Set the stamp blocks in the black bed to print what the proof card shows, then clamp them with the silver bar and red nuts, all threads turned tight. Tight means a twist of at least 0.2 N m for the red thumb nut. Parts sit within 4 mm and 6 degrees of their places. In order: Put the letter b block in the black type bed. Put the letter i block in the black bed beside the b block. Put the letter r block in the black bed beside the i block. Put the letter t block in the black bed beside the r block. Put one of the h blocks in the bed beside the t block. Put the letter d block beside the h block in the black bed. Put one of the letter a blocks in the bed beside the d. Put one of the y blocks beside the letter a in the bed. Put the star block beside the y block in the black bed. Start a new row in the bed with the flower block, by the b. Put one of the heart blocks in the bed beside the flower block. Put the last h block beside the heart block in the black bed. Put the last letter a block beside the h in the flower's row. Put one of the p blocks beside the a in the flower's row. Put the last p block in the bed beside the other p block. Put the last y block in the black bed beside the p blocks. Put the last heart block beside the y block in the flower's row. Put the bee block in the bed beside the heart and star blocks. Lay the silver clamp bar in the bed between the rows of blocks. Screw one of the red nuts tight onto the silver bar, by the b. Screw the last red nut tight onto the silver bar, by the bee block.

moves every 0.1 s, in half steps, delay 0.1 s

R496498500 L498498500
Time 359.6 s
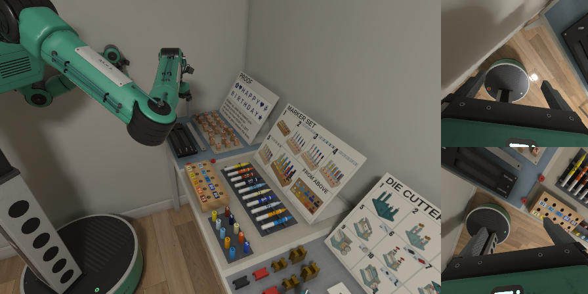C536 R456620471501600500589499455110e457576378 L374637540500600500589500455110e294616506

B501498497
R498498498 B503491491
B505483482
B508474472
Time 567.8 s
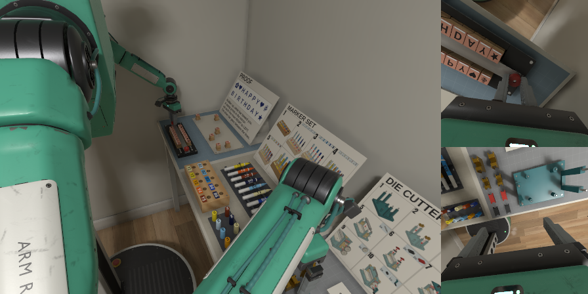C536 R534620313500600499534499406110e471576245 L435678549500600500437500577022e364565529

hold
hold
L496502498500500500513
L496502500500492502500
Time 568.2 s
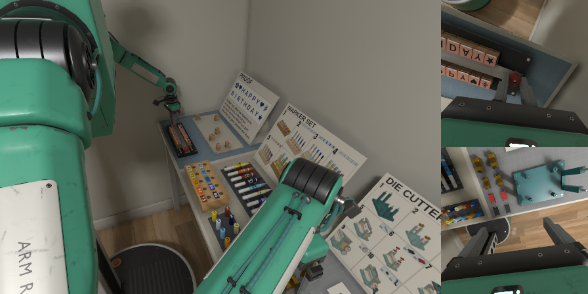C536 R534620313500600499535499406110e471576245 L435678549501600500444500583022e364564529

L500500500500454500500
L504496500500412500500e491520487
L502498498502394502500
L498500498502392502500
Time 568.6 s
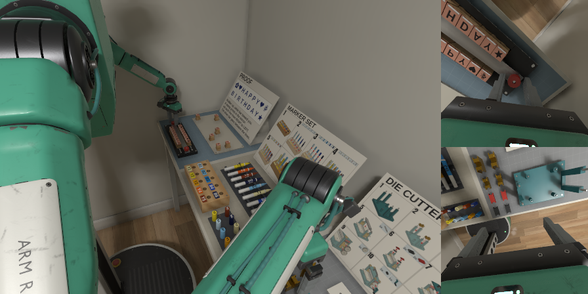C536 R534620313500600499535499406110e471576245 L434678549500600499414500550035e363566528

L500498498502392500500
L498498500502392500500
L498498500502392500500
L498500498502390502500e490532477
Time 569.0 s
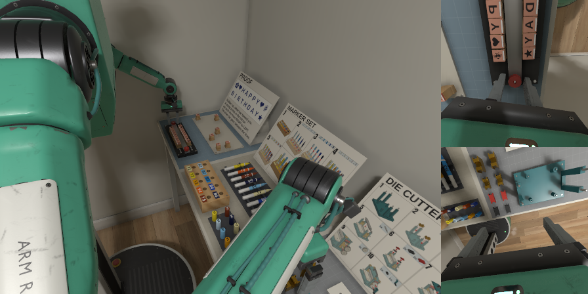C536 R534620313500600499535499406110e471576245 L434678549500600500408500460035e360571524

L500500498502390502500
L498500498500390500500
L500498498502392500500
L498500498502392502500
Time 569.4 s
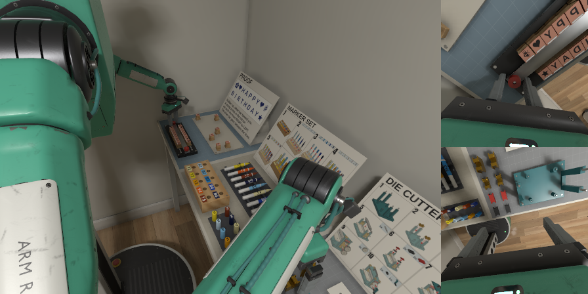C536 R534620313500600499535499406110e471576245 L434678549500600500469500405035e358578519

L498500498500392500500
L498498500500392500500e495544461
L500498498502392502500
L498500498502390502500
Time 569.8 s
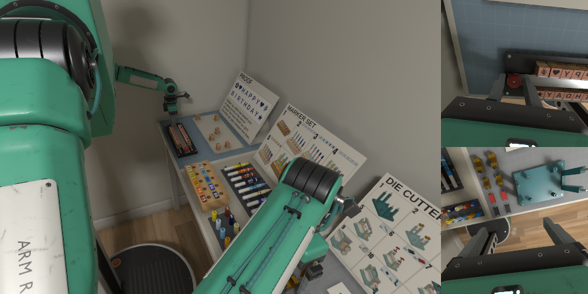C536 R534620313500600499535499406110e471576245 L434679549500600500550500413035e357588511

L500498498502392500500
L498498498502392500500
L500498500502390500500
L500500500500392500500
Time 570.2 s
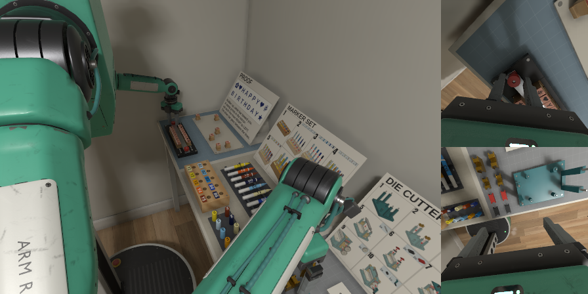C536 R534620313500600499535499406110e471576245 L434679548500600500595500469035e357595503

L500500500500392500500
L500498500502392500500
L498498498502392500500
L500498498502390500500
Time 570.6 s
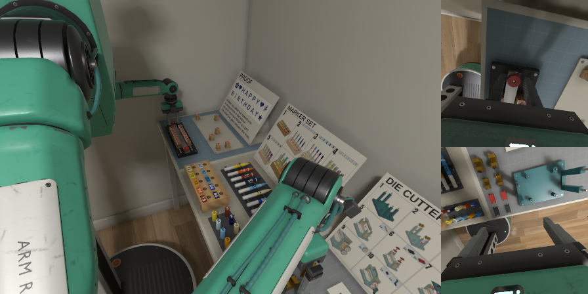C536 R534620313500600499535499406110e471576245 L434679548500600500587500550035e362605492

L500498500502392500500
L500498500500392500500e544536452
L498500502500392500500
L498500502502392500500
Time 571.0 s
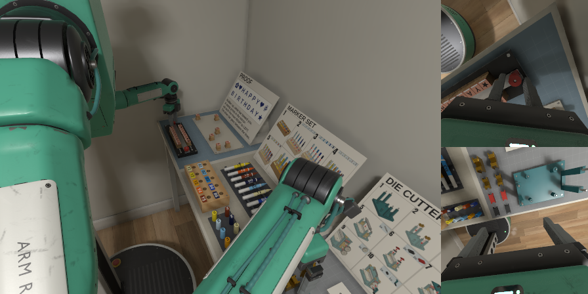C536 R534620313500600499535499406110e471576245 L433679548500600499511501599035e373617477

L498498500502390500500
L500498500500398500500e560524459
L500498500500438502500
L498500502502480502465
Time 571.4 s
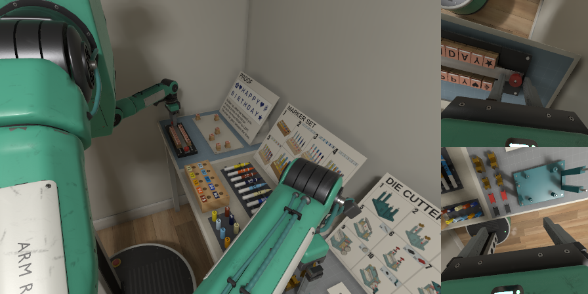C536 R534620313500600499535499406110e471576245 L434679547501600499447501585035e383621469

L498500502
hold
hold
L500498498498508500500
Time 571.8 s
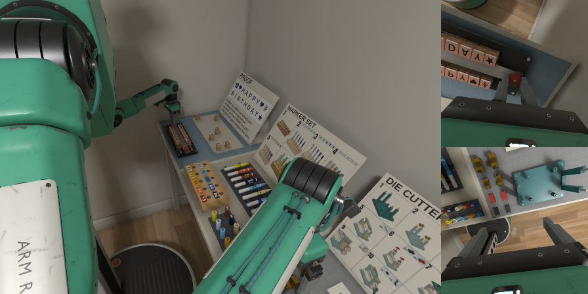C536 R534620313500600499535499406110e471576245 L433679548500600500444500583022e385622468

L500498498498546500500
L500500498500588500500
L498500498500606500500e437470551
L498500498498610500500
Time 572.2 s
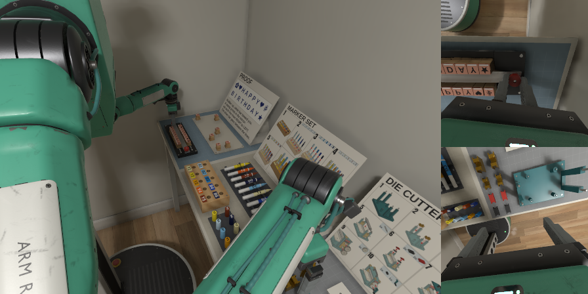C536 R534620313500600499535499406110e471576245 L433679548500600500486500599022e379620472

L498500498498610500500
L498500498498608500500
L498500498498608500500
L498502498498610500500e463454559
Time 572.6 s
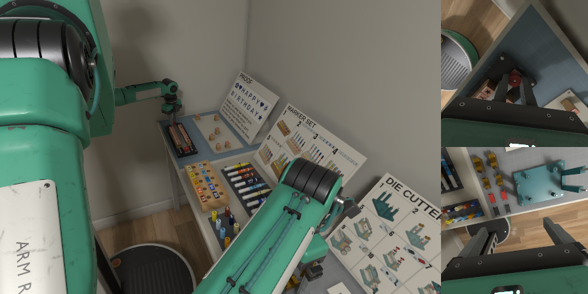C536 R534620313500600499535499406110e471576245 L433679548500600500564500577022e367612484

L500502498498610500500
L500502500500608500500
L500502500500608500500
L500502500500610500500
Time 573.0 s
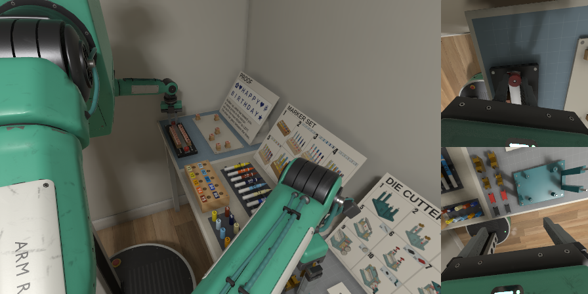C536 R534620313500600499535499406110e471576245 L433679548500600500600500503022e360602496

L500502500500610500500
L500502500498608500500
L502502500498608500500
L502502500498608500500
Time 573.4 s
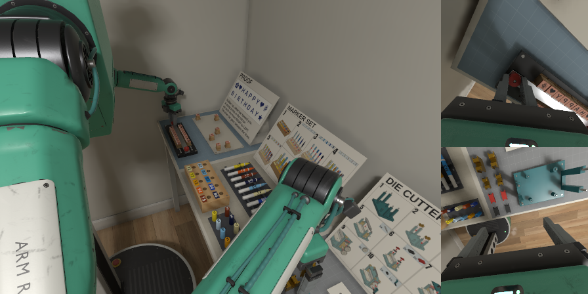C536 R534620313500600499535499406110e471576245 L433678548500600500569500428022e357591507

L502502500498608498500
L502502498498608498500
L502502498498608498500
L502502498498610498500
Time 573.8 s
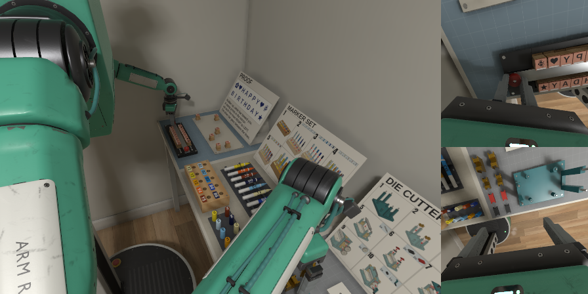C536 R534620313500600499535499406110e471576245 L434678549500600500482500402022e358579518

L502502498498610498500
L502502496498608498500
L502502496498608498500
L502502496498610500500
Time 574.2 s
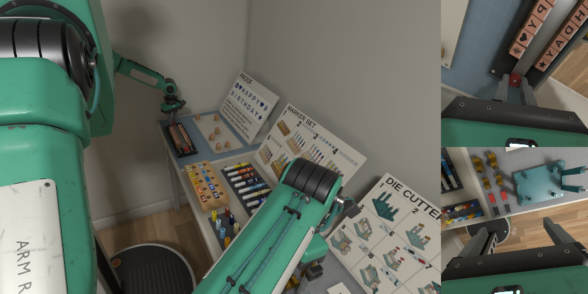C536 R534620313500600499535499406110e471576245 L434678549500600501415500447022e360572524

L500502496498608500500
L500502496496608500500
L500502496496610500500
L498500496498610498500
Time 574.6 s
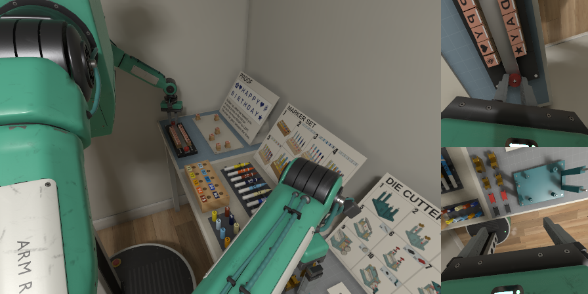C536 R534620313500600499534499406110e471576245 L435678549500600500404500528022e363567527

L498500498498610498500
L498500498498602500500
L498500498498564500500
hold
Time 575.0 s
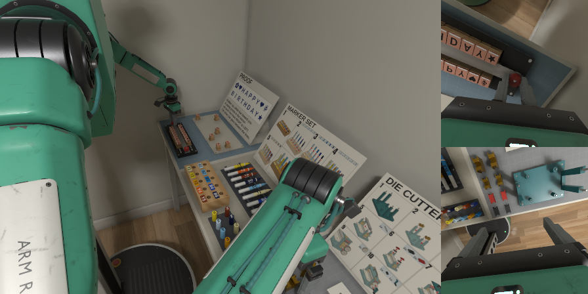C536 R534620313500600499534499406110e471576245 L435678549500600501442500581022e365565529

hold
hold
L498500500498500500513
L498502500498492500500
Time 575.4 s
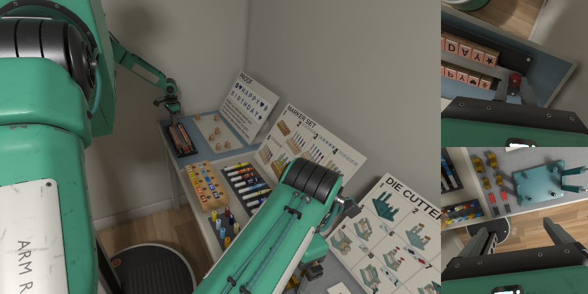C536 R534620313500600499535499406110e471575245 L435678549500600500445500583034e365565529

L500500500500452500500e495516491
L502498498502412500500
L500498496502396502500
L500498498502392502500
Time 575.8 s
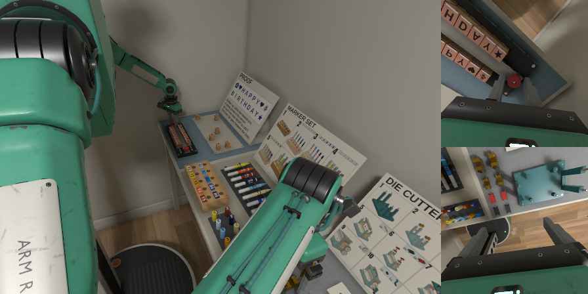C536 R534620313500600499535499406110e471576245 L435679549500600500414500551035e364567528

L500498500502390500500
L500498500502390500500
L498500498502392500500e488528479
L498500498500392500500
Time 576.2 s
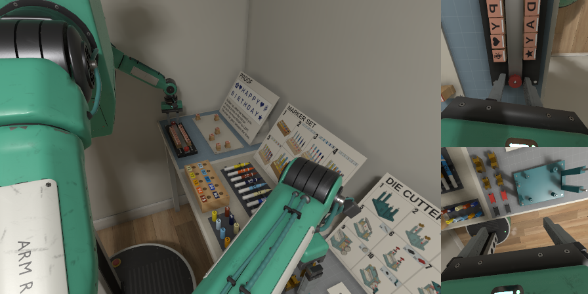C536 R534620313500600499535499406110e471576245 L435679549500600500405500469035e362570525

L498498498500390502500
L498498498502392502500
L500500498502392502500
L500498498502390500500
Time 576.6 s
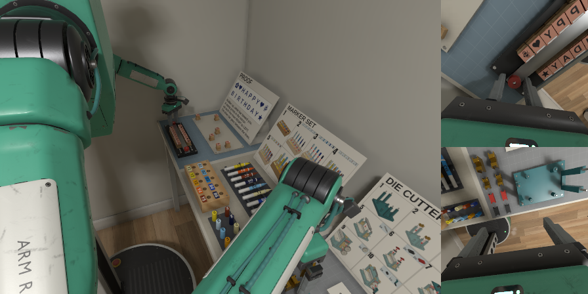C536 R534620313500600499535499406110e471576245 L434679549500600500459500409035e359576521

L498498498502392500500e491540465
L498498498500392500500
L498500500500392500500
L498500500502392502500
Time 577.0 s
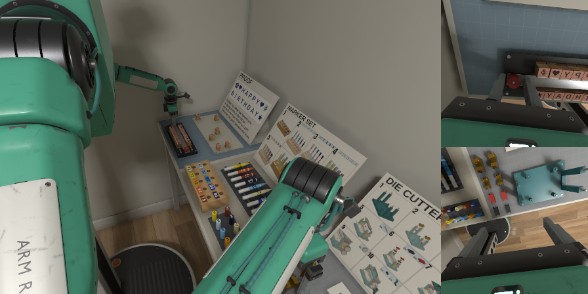C536 R534620313500600499535499406110e471576245 L434679549500600500550500413035e357587511

L498498498502392502500
L500498498502392500500
L500498498502390500500
L500498498500392500500
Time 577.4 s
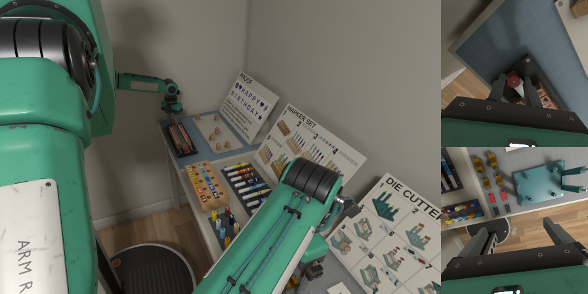C536 R534620313500600499535499406110e471576245 L434679548500600500598500479035e358597502

L500498500500392500500
L498500500502392500500
L498500500502390500500
L500498500502392500500
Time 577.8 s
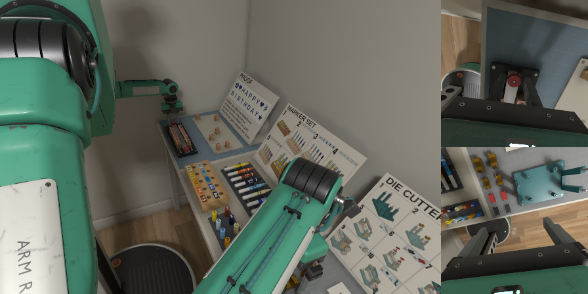C536 R534620313500600499535499406110e471576245 L433679548500600500581500559035e363607490

L500498500500392500500
L498498500500392500500
L498498500502392502500e547536450
L500498500502390502500
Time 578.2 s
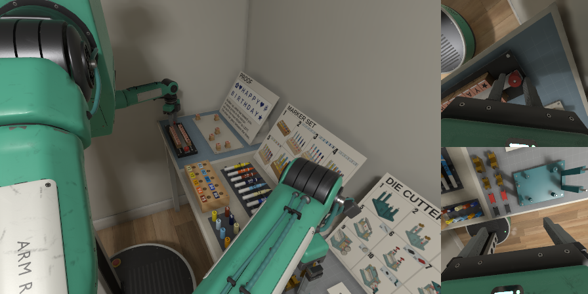C536 R534620313500600499535499406110e471576245 L433679548500600499511501599035e372616478

L500498500502390500500
L498498500502400500500e556524457
L498498500500438500500
L498500500500480500465
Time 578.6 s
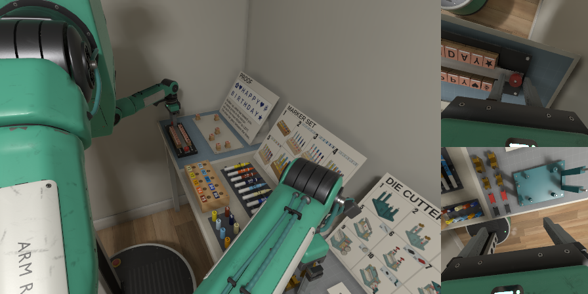C536 R534620313500600499535499406110e471576245 L433679547500600499447501585035e382621470

L496500502
hold
L500498498
L500498498500508500500
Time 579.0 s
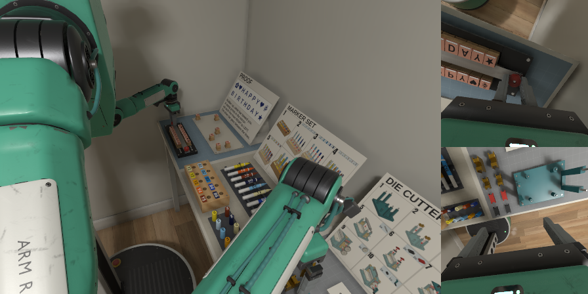C536 R534620313500600499535499406110e471576245 L433679547500600500444500583022e383621469

L500498498500546500500
L500498498500588500500
L500500498500608500500e439470553
L500500498500610500500
